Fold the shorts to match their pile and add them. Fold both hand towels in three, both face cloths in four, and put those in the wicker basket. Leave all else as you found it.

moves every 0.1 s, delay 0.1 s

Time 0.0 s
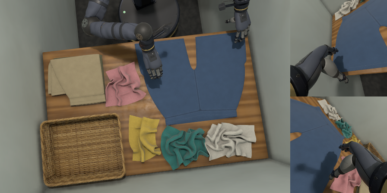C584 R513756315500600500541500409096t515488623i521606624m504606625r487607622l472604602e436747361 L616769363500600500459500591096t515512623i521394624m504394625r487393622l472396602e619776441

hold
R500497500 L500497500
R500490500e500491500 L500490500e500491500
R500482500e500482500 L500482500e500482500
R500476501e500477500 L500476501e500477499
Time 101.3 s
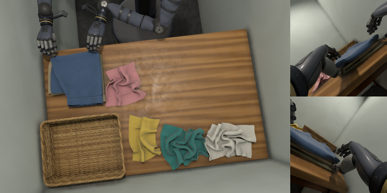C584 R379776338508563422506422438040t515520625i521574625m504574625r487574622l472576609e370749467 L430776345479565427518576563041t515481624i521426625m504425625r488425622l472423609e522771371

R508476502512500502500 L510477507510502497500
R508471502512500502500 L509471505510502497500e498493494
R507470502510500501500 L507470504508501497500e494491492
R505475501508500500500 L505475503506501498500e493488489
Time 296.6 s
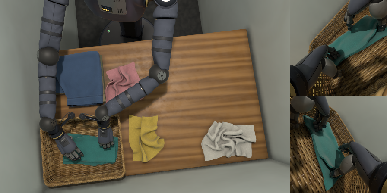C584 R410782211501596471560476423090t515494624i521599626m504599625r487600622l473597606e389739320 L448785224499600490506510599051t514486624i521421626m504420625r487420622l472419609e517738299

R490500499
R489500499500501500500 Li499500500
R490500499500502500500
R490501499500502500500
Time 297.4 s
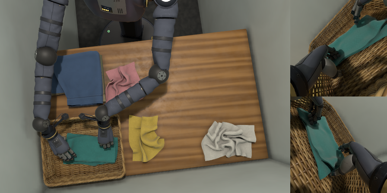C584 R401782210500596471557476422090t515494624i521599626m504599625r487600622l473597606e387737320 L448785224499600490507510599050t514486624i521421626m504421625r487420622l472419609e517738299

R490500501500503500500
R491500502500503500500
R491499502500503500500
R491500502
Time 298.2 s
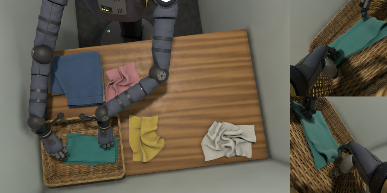C584 R394781211498596471552476418090t515494624i521599626m504599625r487600622l473597606e382739323 L448785224499600490507510599050t514486624i521421626m504421625r487420622l472419609e517738299

hold
Lm499500500
R500499500e497497500
R501497500 Li499500500
R502493499
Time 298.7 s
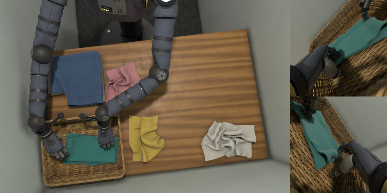C584 R394781211498596471552476418090t515494624i521599626m504599625r487600622l473597606e382738323 L448785224499600490506510599050t514486624i522421626m504421625r487420622l472419609e517738299

R504492499500499500500
R506491499
R507491499500499500500
R508493499500499500500
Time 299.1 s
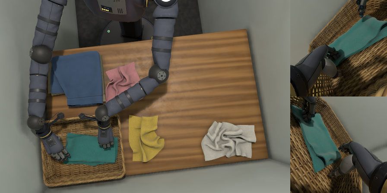C584 R396778211499596470552476418090t515494624i521599626m504599625r487600622l473597606e381737322 L448785224499600490507510599050t514486624i521421626m504421625r487420622l472419609e517738299

R509496498500498500500 Li500500499
R511498498
R511499498500498500500
R512500498 Lm501500500
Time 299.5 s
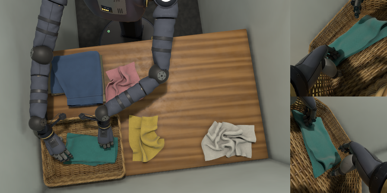C584 R400776210499596470554475420090t515494624i521599626m504599625r487600622l473597606e383736321 L448785224499600490507510599050t514486624i521421625m504421625r487420622l472419609e517738299

R511501499500498500500
R509504500
R507508500500499500500
R505510500 Li501500501
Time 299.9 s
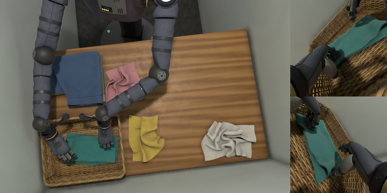C584 R404777210500596470556476421090t515494624i521599626m504599625r487600622l473597606e385736321 L448785224499600490507510599050t514486624i521421625m504421625r487420622l472419609e517738299

R504510500500499500500
R503509500 Lm500499501
R502507500
R501505501
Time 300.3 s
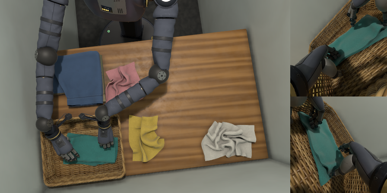C584 R406781210500596470557476422090t514494624i521599626m504599625r487600622l473597606e387737320 L448785224499600490506510599051t514486624i522421626m505420625r487420622l472419609e517738299

Rt501500500 Lm499500500
R500502500
Rt502500500 Li499500500
hold
Rt502500500
R500501500
R499501501t503499500
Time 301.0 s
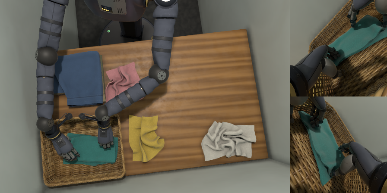C584 R406782210500596471557476422090t514495624i521599626m504599625r487600622l473597606e388738320 L448785224499600490507510599051t514486624i521421626m504421625r487420622l472419609e517738299

R498501503
R497501504
R496501504
R495501505
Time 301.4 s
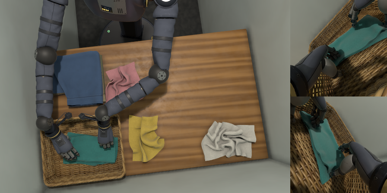C584 R405782211500596470557476422089t516495625i521599626m504599625r487600622l473597606e386739321 L448785224499600490507510599051t514486624i521421626m504421625r487420622l472419609e517738299

R495501505
R495501504
R496501504 Li501501499
R497500504t500498500
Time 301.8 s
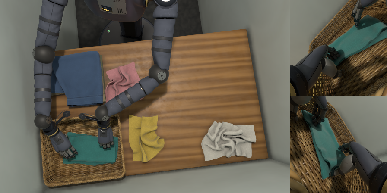C584 R403782213500596471557476422090t516495625i521599626m504599625r487600622l473597606e383741324 L448785224499600490507510599051t514486624i521421626m504421625r487420622l472419609e517738299

R497500504 Lm501500499
R497500503t499499500 Lm501500500
R498500502
Rt499501500
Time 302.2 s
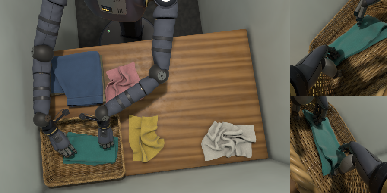C584 R402782215500596470557476422091t516493625i521599626m504599625r487600622l473597606e381743325 L448785224499600490506510599050t514486624i522421625m504421625r487420622l472419609e517738299

Rt499501500
Li499500501m500499500
hold
R500497500 L500497500m499499500
R500491500 L500492500
R500482500 L500484499
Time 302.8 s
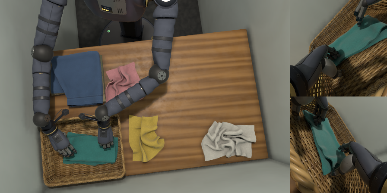C584 R402781215500596470557476422090t515494625i521599626m504599625r487600622l473597606e380743325 L448785224499600491507509599051t514486624i521421626m504420625r487420622l472419609e517738299

R500475500 L500475500
R500471500500502499500t500504501i500499500m500499500r500495500l500499501 L501470500t501501500i500499500l500499500
R501471500501505498500t500519502i500491501m500495500r500497500l500501500 L502470500498501501500
R502473500502508496500t500504500i500497500r500496500l500498501 L504471499496501502500t500502500i500498500m500499500r500498500l500498500
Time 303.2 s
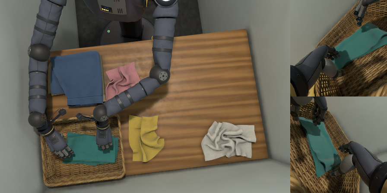C584 R401771215501596471555475420088t515496625i521598626m504599625r487598622l473597606e378740325 L448774224499600490507510599051t515486624i521421626m504420625r487420622l472418609e518734298

R504473499502510495500i500498500m500495500r500497500e495489498 L506471499495500502500e514490496
R505473499503510494500t500494498i500500499m500495500r500496500l500496502 L509471498495500502500t500502500i500498500m500498500r500498500l500498500e516489497
R506474499503510495500t500500499i500498499r500495500 L510471498495500502500l500498500
R507475498502510495500m500495500r500495500l500496502 L511472497495500502500t500502500i500498500m500498500r500498500l500498500
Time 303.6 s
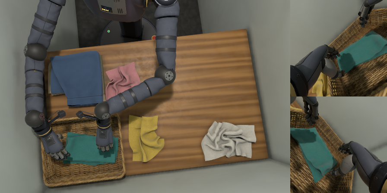C584 R403759215504596474541475412078t515500625i521593626m504592625r487594622l473594608e376735324 L451762223496598483507517598054t515488624i521419626m504419625r487418622l472416609e523730297

R508475498502509496500t500504500i500496500r500496500 L512472496495501502500
R507474499502508496500t500504500i500495500m500495500r500495500l500496501 L512472496496501502500t500502500i500498500m500498500r500498500l500499500
R507475499502508496500t500504500i500494500 L512472497496500502500
R506478499501507496500t500504500i500495500m500496500r500496500l500498500 L510475498497500502500r500499500l500499500
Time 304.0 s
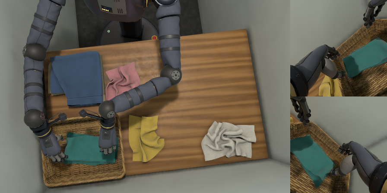C584 R406748214507597476528475407069t515504625i521589625m504587625r487588622l473587610e377731322 L456749221492597476507524597058t515490624i521417626m504417625r487416622l472414609e529727296

R506483499501505497500t500504500l499501499 L508481498498500501500
R504489499t500507500i500496500m500498500l499502499 L505488498498500500500
Rt501519499i500490500m500494499 L502495499499500500500
R499499500500501500500t500504500i500497500m500499500
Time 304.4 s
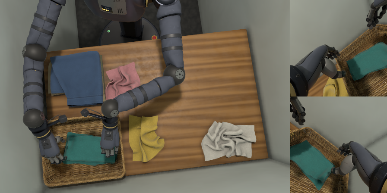C584 R409742214509597477521476405059t515510625i521584625m504584626r487585622l473583611e379728320 L459742220491596473507528596059t515490624i521416626m504416625r487416622l472413609e533724296

Rt500496500i500502500m500501500
Ri500506500
hold
hold
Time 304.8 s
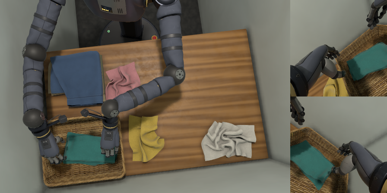C584 R408742214509597477520476405058t515510625i521584625m504584625r487585622l473583611e379728320 L458742220491596473507528596059t515490624i521416626m504416625r487416622l472413609e533724296

B500500503
B500500514
B500500530
R503500500 L503500500 B500500545
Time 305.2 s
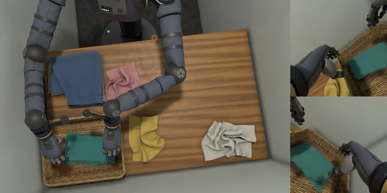C584 R413742212510597477522475406060t515509625i521584625m504584625r487585622l473583611e380728319 L463742220492596473504528596059t515490624i521416626m504416625r487416622l472413609e534724297

R505500499 L505500500 B500500557
B500500566
B500500571
R501499501500499500500 B500500572
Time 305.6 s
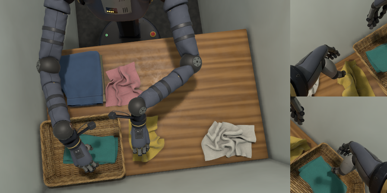C584 R448742205513597479539476411060t515509624i521584625m504584625r487585622l473583611e395728305 L496742222497596472487528595059t515490624i521416626m504416625r487416622l472413609e551724309

B500500570
B500500563
R499500500 B500500553
R498500500 B500500541
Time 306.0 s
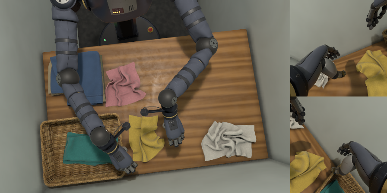C584 R488742205517597482556476421060t515509625i521584625m504584625r487585622l473583611e417727292 L531742231502596472468528591059t515490624i521416626m504416625r487416622l472413609e568724327

R497500500 B500500527
R497500500 L498500499
R496500499500501500500 L497500499
R497500499
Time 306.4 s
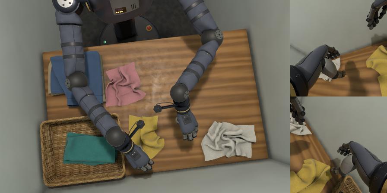C584 R501742207518597484561476425060t515509625i521584625m504584625r487585622l473583611e426728288 L542742235504596472462528588059t515490624i521416626m504416625r487416622l472413609e575725336

hold
hold
hold
L508504500501502499500
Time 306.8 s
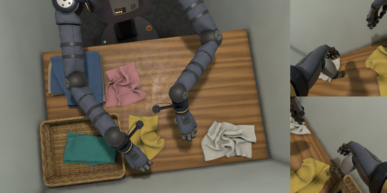C584 R500742206518597483561476424060t515509625i521584625m504584625r487585622l473583611e426728288 L542742235504596472463528589059t515490624i521416626m504416625r487416622l472413609e574724336

R499500500 L516509500501505498500t500499500r500501500l501501500
L527516500502507497500i500501500m500501500
L534520501503509497500t500498500i500502500m500502500r500502500l500502500
L538520501503511497500t500492500i500503500
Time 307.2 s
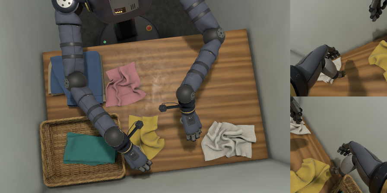C584 R500742206518597483561476424060t515509625i521584625m504584625r487585622l473583611e426728288 L550747235506596474471527592058t515490624i521417626m504416625r487416622l473414609e577726339

L538520501503511496500t500497500m500503500r500502500l500502500
L537521500503511496500t500489500i500505500r500502500
L537521500503511496500t500501500i500502500m500503500r500503500l500502500
L537521500503512496500t500494500i500503500m500501500l500502500e510498509
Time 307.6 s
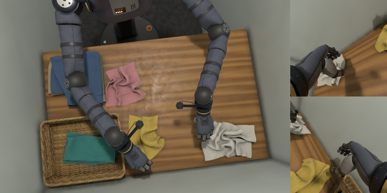C584 R500742206518597483561476424060t515509625i521584625m504584625r487585622l473583611e426728288 L566756235507597478488523597047t515482624i521421626m504419625r487418622l473416609e584728345

L537521501503513495500t500503500m500502500r500503500l500503500
L536521501503514495500
L534521500504514495500t500501500i500502500m500503500r500503500l500503500
L530520500504514494500t500495500i500503500m501500500
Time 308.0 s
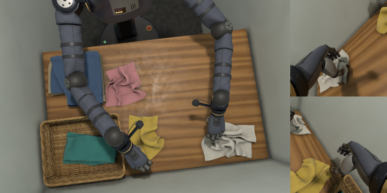C584 R500742206518597483561476424060t515509625i521584625m504584625r487585622l473583611e426728288 L582766236510598481509518598047t515483624i521422626m504421625r487421622l473419609e587728348

L525518500504515494500t500498500m500503500r500503500
L520516500504515494500t500493499i500505499l500502500
L515514500504514494500t501487497i500508498m500505499
L508515500503511495500t500501500i501500500m500502500
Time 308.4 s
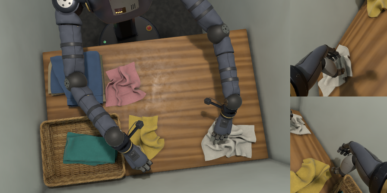C584 R500742206518597483561476424060t515509625i521584625m504584625r487585622l473583611e426728288 L592774236514598485531510595038t515478624i521427625m504424625r487424622l472422609e583728344

L503516500502508497500i500497501
L501519500501505498500
L500520500
L500517500
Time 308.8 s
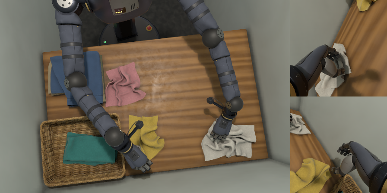C584 R500742206518597483561476424060t515509625i521584625m504584625r487585622l473583611e426728288 L594781236516598486541506591040t515480624i521426626m504426625r487425622l472423609e577728339

L500511500
L500506500
hold
hold
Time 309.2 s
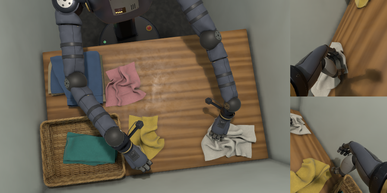C584 R500742206518597483561476424060t515509625i521584625m504584625r487585622l473583611e426728288 L594785235516598486541507591040t515481624i521426626m504426625r487425622l472423609e575729338

hold
hold
hold
L501499500
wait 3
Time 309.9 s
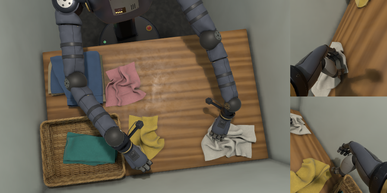C584 R500742206518597483561476424060t515509625i521584625m504584625r487585622l473583611e426728288 L594785235516598486541506591040t515481624i521426626m504426625r487425622l472423609e574729337

L499501501
L499503501
L499506501
L498507500
L499506500
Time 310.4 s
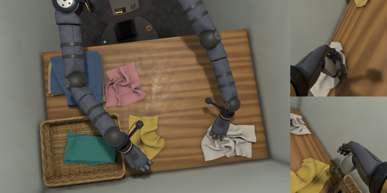C584 R500742206518597483561476424060t515509625i521584625m504584625r487585622l473583611e426728288 L594787236516598486541507591040t515481624i521426626m504426625r487425622l472423609e574730338

L499504500
hold
hold
hold
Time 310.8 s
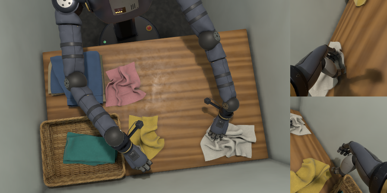C584 R500742206518597483561476424060t515509625i521584625m504584625r487585622l473583611e426728288 L594788236516598486541506591040t514481624i521426626m504426625r487425622l472423609e574731337

Lt501494499i500504499m500501500r500507500l500507500
Lt502479496i500512498m500505499
Lt504464489i500520495m500509498
Lt505459482i500523492m501513496r500504500l500503500
L500500500499500500500t504470485i499519493m501513497r500505500l500505500
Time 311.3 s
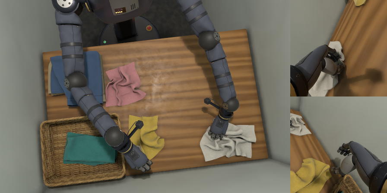C584 R500742206518597483561476424060t515509625i521584625m504584625r487585622l473583611e426728288 L593789236516598486541506591008t516458619i521439623m504432624r487431622l472429609e574731337

Lt503477488i499518494m500510498r500506500l500506500
L501500501499500501500m500508498r500506500l500506500
Lt504477487i500520493m500508497r500505500l500505500
L500501501499500500500t504477487i499521492m500509497r500505500l500505500
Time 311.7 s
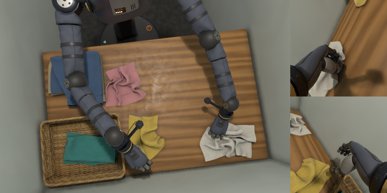C584 R500742206518597483561476424060t515509625i521584625m504584625r487585622l473583611e426728288 L594788236516598484541508591001t515455619i521439624m504439623r487438622l472436609e574731338

L500501500499500500500t504476486l500504500
Lt505474485i498522491m500510497r500503500l500503500
L500500500499500501500t506473484i500523491r500502500l500502500
Li500524490m501510496r500502500l500502500
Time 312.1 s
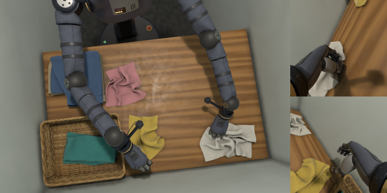C584 R500742206518597483561476424060t515509625i521584625m504584625r487585622l473583611e426728288 L594788236515597483541509591000t515454620i521439624m503440624r487442622l472441610e575732339

Lt505472483i498524490m501511496r500503499l500503500
Lt505471482i499525489
hold
Lt506470482i499525489m502511496r500502500l501501500
Li500526489
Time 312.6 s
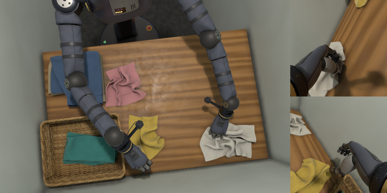C584 R500742206518597483561476424060t515509625i521584625m504584625r487585622l473583611e426728288 L593788236515597482541510591000t514455620i519440625m503442624r487445621l472444610e575732339

Ll500501500
Lt505469481m500512495r500502500l500502500
Lt505468480i498527488m500513494
Lr500502500
hold
Lt506467480l500501500
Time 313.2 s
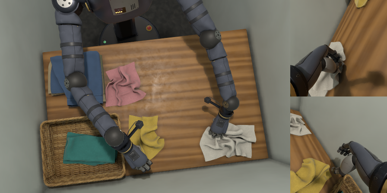C584 R500742206518597483561476424060t515509625i521584625m504584625r487585622l473583611e426728288 L593788236515597482541510591000t515455621i520441626m503443625r487448622l473446610e575732339

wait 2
L500497501i499528487m501513494r500501500
L499492502500500501500t506467479
L499485503499500502500l500501500
L498479503499500502500t506466479r500501500
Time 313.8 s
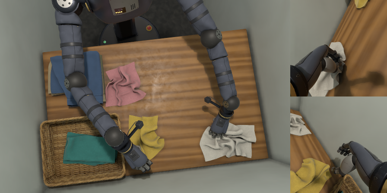C584 R500742206518597483561476424060t515509625i521584625m504584625r487585622l473583611e426728288 L593787236515597483541510591000t515455621i521441626m503443625r487448622l472447610e577732340

L497477504499500502500
L497477505e514493510
L498478505499500501500i498529487m502513494r500501500e513493510
L498478505499500502500e511493509
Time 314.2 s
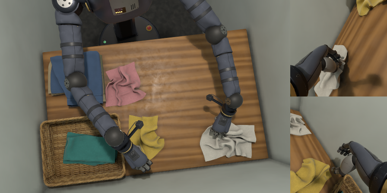C584 R500742206518597483561476424060t515509625i521584625m504584625r487585622l473583611e426728288 L592778238512597481540512591000t516454621i521440626m503443625r487449622l472448610e583731345

L497477506499500503500l500501500e511494509
L497475507498500503500t505465478i498530486r500501500e512495511
L497472509497501503500m501514493e514494513
L497470511496501504500
